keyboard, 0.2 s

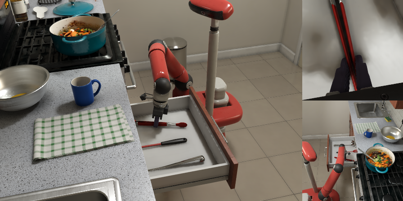R -24 1007 1271, -17 99 2, 13 1 99, 12. Camera 1645, -3 56 83, 100 5 0

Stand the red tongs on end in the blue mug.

> r13 x5
